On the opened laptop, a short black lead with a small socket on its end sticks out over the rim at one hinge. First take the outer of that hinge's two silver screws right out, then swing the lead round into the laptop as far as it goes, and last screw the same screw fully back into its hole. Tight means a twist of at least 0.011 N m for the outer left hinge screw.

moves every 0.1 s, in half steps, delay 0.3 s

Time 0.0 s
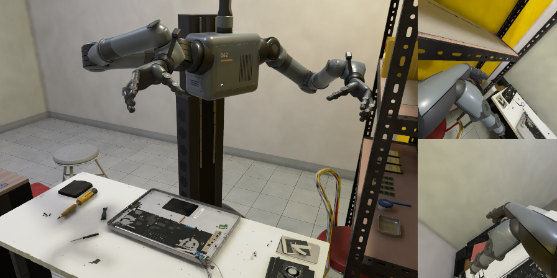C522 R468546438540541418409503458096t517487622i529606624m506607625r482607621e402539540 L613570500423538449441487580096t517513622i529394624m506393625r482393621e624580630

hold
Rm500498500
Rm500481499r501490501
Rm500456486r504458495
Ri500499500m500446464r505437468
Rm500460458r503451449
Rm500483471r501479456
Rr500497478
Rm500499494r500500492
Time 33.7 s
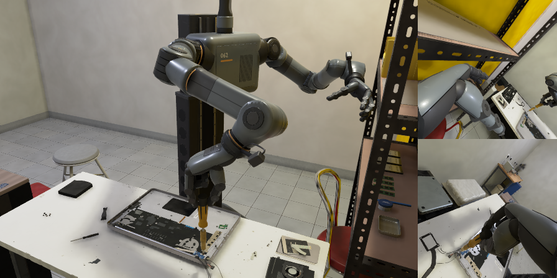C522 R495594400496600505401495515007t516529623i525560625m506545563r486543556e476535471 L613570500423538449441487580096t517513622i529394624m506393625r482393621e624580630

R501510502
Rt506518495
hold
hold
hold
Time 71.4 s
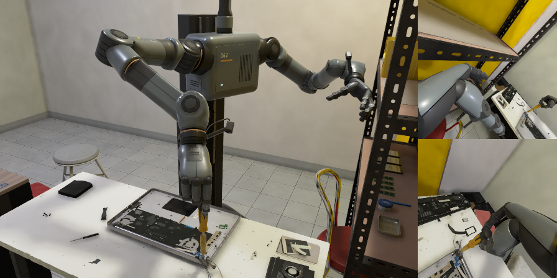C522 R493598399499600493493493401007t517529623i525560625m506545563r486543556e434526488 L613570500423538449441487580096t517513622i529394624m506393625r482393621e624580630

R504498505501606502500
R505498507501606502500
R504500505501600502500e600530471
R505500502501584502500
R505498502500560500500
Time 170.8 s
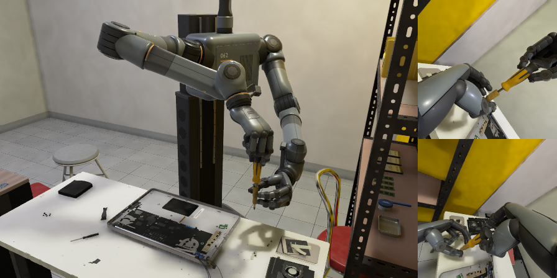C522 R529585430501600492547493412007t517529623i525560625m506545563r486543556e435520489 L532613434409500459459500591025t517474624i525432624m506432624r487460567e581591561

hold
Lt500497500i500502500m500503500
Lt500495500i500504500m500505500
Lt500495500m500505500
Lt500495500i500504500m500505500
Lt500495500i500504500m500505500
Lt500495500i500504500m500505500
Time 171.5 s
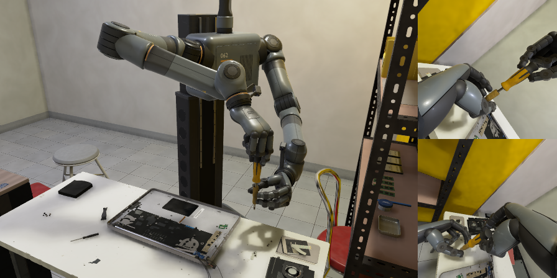C522 R529585430501600492547493412007t517529623i525560625m506545563r486543556e435520489 L532613434409500459459500591023t517473624i525433624m506434625r487460567e581590560

Lt500501500i500504500m500500499
Li500505500m500499499
Lt500494499i500501500m500503499r500500499
Lt501486497i500502499m500506499r500500497
Lt502481494i500505497m500509497
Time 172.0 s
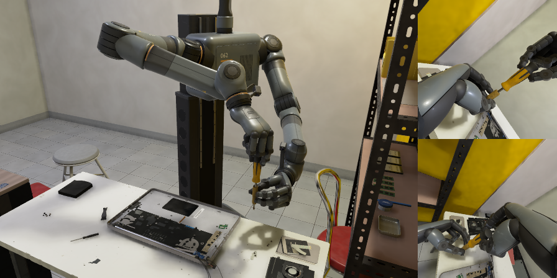C522 R529585430501600492547493412007t517529623i525560625m506545563r486543556e435520489 L532613434409500459459500591013t517469624i525440625m506439625r487460567e581590560

Li499508497m500509496r500500497
Lt502483494m500510496r500500497
Lr500500497
Lr500500497
Lr500500497
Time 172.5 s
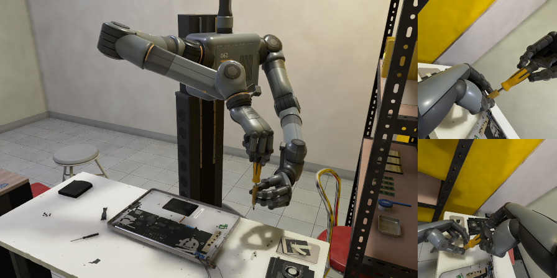C522 R529585430501600492547493412007t517529623i525560625m506545563r486543556e435520489 L532613434409500459459500591009t517466624i525440624m506440625r487460564e581590560

Rt503518495
Lr500499497
hold
hold
Rt502509498i499491497 Lr500499499
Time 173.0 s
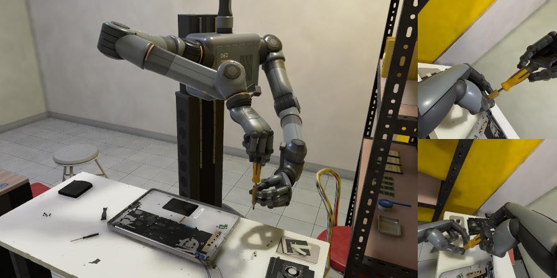C522 R529585430501600492547493412007t516529623i525560625m506545563r486543556e435520489 L532613434409500459459500591009t517466624i525440624m506441625r487460559e581590560

Rt501500500i500499500
Rt500499500i500501500
Rt500499500i500501500
Rt500498500i500502500
Rt500497500i500502500
Rt500492500i501510499m500499504r500498504
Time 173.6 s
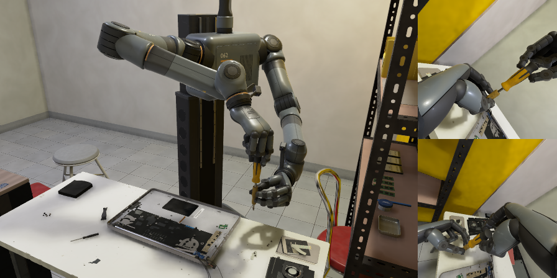C522 R529585430501600492547493412009t516528623i525561625m506545563r486543556e435520489 L532613434409500459459500591009t516466624i525440624m506441625r487458557e581590560

Rt500487500i501514499m500500506r500497506
Rt501484500i502517500m500500506r500498508
Ri501512500m500500506
Rt501494500m500499505r500500504
Rm500499504
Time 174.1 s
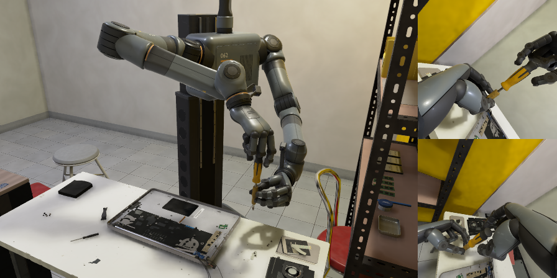C522 R529585430501600492547493412026t516517623i526575625m506545568r487540561e435520489 L532613434409500459459500591009t517466624i525440624m506441625r487458557e581590560

Rr500500502
Rm500500501
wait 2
Lt502484495m500510495r500499500
hold
R501496502
R501492502
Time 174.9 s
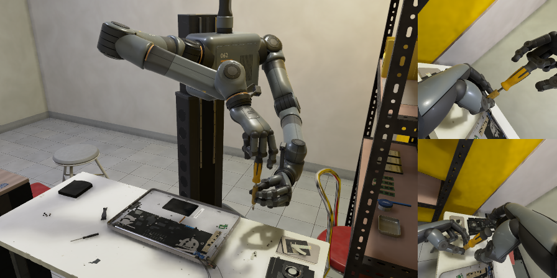C522 R529585430501600492547493412039t517508623i527584625m506544575r487540567e435520489 L532613434409500459459500591009t517466624i525440624m506441625r487458557e581590560

R500486500
R500478500
R497468499
R495462498498498501500
R489460493
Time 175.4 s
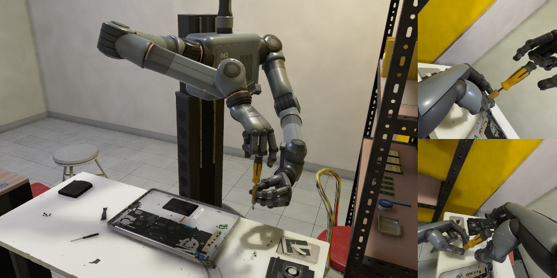C522 R529584430501600492547493412039t517508623i527584625m506544575r487540567e434520490 L532613434409500459459500591009t517466624i525440624m506442624r486457557e581590560

R478464485500500500500
R469470479
R467478478
R472484480
R478490485
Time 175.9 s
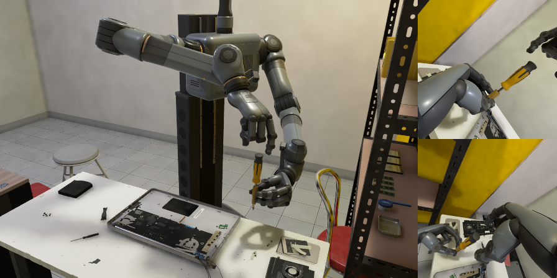C522 R526574428501600492548492412039t517508623i527584625m506544575r487540567e432517492 L532613434409500459459500591009t517466624i525440624m506442624r486457557e581590560

R486496490
hold
R498500501
hold
hold
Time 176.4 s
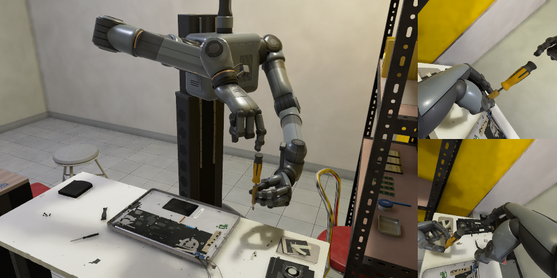C522 R519570424501600492548492413039t517508623i527584625m506544575r487540567e429516496 L532613434409500459459500591009t517466624i525440624m506442624r486457557e581590560

Rt504503501i500504500m500500501
Rt529517500i502516498m500500515r500499506
Rt550541488i504537490m500529544r500509533
Rt549562469i505546479m500581542r497550551
Rt519571456i504536478m500599511r492593529
Rt490555463i502520483m500572484r492591494
Rt483530480i501509490
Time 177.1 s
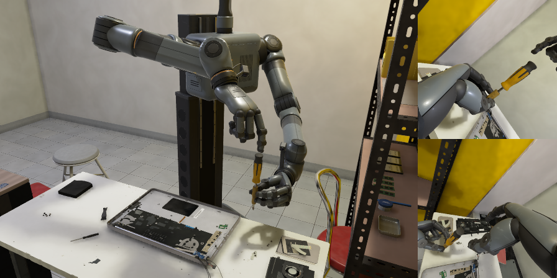C522 R519570424501600492548493412034t548525623i529603622m506547597r487539579e429516496 L532613434409500459459500591009t517466624i525440624m506442624r486457557e581590560

Rt493507496i500503497m500507495
Rt495497506i499495505m500477514r501495504
Rt491489513i498482516m500421513r505447521
Rt482485515i497476518m500399473r509405498
Rt476483512i498481513m500427445r507412455
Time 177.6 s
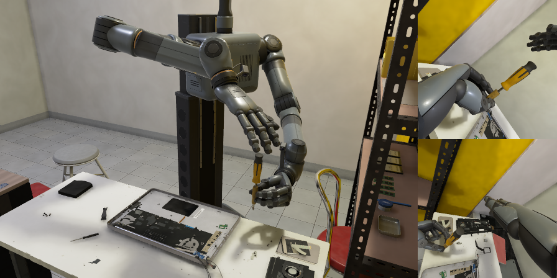C522 R519570424501600492548493412028t564599576i533641598m506647607r478641600e429516496 L532613434409500459459500591009t517466624i525440624m506442624r486457557e581590560

Rt484488508m500474452r503453443
Rt492495501i499493504m500497480r500490465
Rt497497501i499494503m500500493
Rt498498501m500501495r500501495
R497506499500502500500t498499500
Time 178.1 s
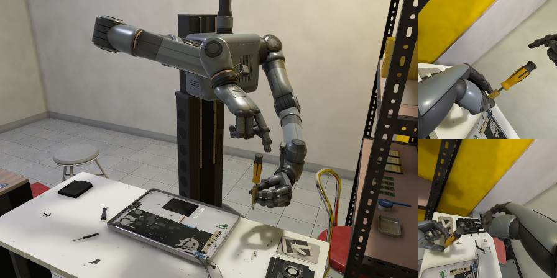C522 R519570424501600492548493412000t539580595i530616618m506540574r487537573e429516496 L532613434409500459459500591009t517466624i525440624m506442624r486457557e581590560

R494516496497504499500
R487532494497506497500m500500499
R480550490496510495500
R473566484495514493500
R468582482493516492500
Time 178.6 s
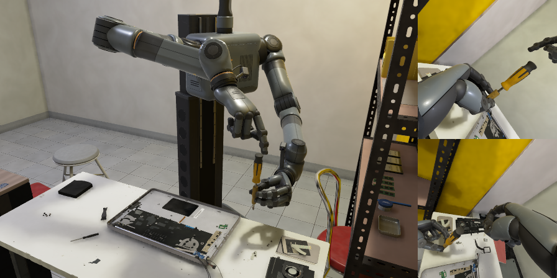C522 R518572423501600491546492412000t535577595i530610621m506541565r487537560e429516496 L532613434409500459459500591009t517466624i525440624m506442624r486457557e581590560

R465590480492518490500
R463592479492520490500
R463592479493520492500
R465592479493518492500
R467588480493518492500e514528478
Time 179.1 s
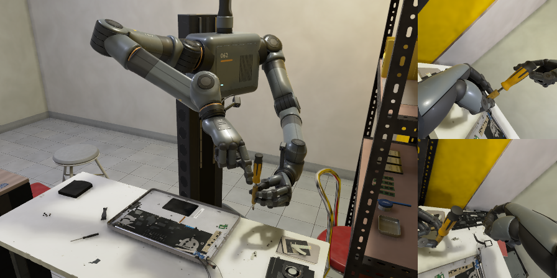C522 R511591418506599485533484407000t535577595i529610621m506540565r487537560e428520496 L532613434409500459459500591009t517466624i525440624m506442624r486457557e581590560

R471582483493516492500
R476574485494512494500
R480568490497508497500 Lt502484495m500511495
R484558491
R489554493499502498500
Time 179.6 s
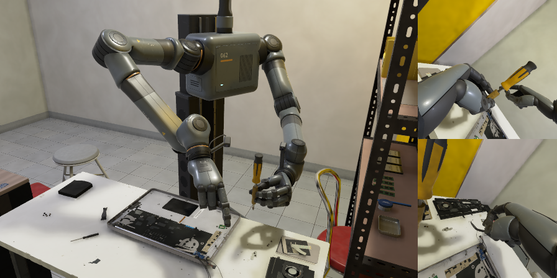C522 R501615412509597477516476404000t535577595i529610621m506540565r487537560e431527491 L532613434409500459459500591009t517466624i525440624m506442624r486457557e581590560

R492548494
R492540496
R494530496
R496520499
R497510499
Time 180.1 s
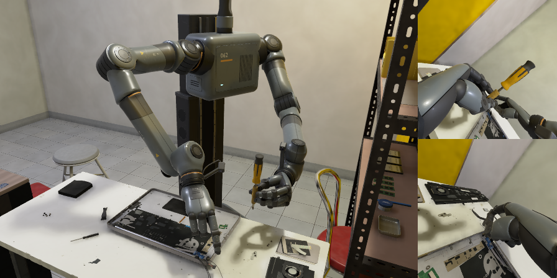C522 R497632409510596475512474404000t535577595i529610621m506540565r487537560e434537487 L532613434409500459459500591009t517466624i525440624m506442624r486457557e581590560

R500504500
hold
hold
hold
hold
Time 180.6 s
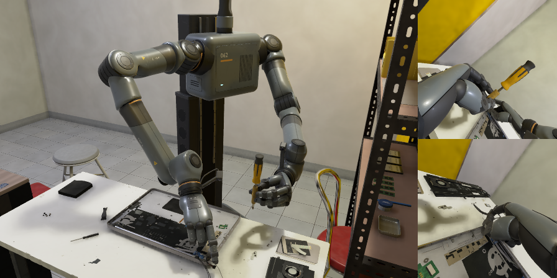C522 R496637409510596475512474404000t535577595i529610621m506540565r487537560e435540486 L532613434409500459459500591009t517466624i525440624m506443624r486457557e581590560

R500498500
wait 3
R500500500 Lt500484495
R500502500
R500504500e505496496
R499506498502498499500
R499508498
R498510501
R498508501
R500506500
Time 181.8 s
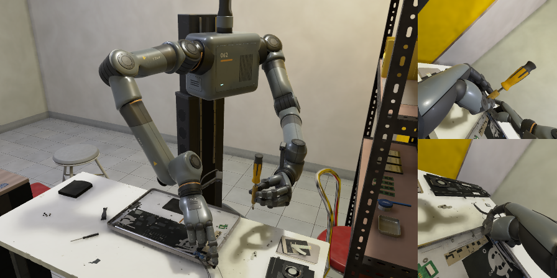C522 R496638408511596475512474404000t535577595i529610621m506540565r487537560e435540486 L532613434409500459459500591009t517467624i525441624m506442624r486457557e581590560

R500506500
R500506500
hold
hold
R501508502
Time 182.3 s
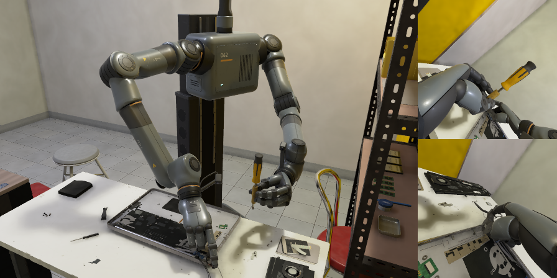C522 R496639408511596475513474404000t535577595i530611620m506540565r487537560e436541485 L532613435409500459459500591009t517467624i525441624m506442624r486457557e581590560

R501510502
R500512500
R500512500i500497501
R497512499
R495512498i500496501
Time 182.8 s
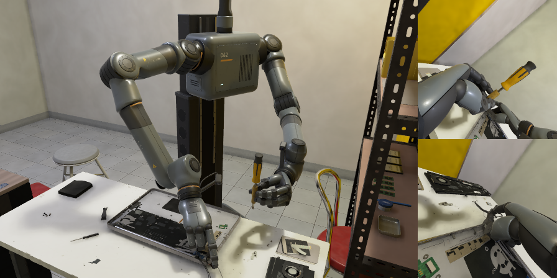C522 R496640408511596475513473404000t535577595i530612620m506540565r487537560e436542485 L532613435409500459459500591009t517467624i525441624m506442624r486457557e581590560

R490512497i500495502
R483510495
R480510497
R478512497i499495502
R479512501i499494502
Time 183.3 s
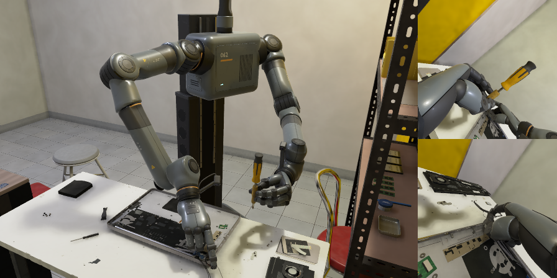C522 R495640408512596474513472405000t535577595i530612619m506540565r487537560e435542486 L532613435409500459459500591009t517467624i525441624m506442624r486457557e581590560

R482512502
R485512501i499494503
R488512502
R491510503i499492503
R492512503i499493503
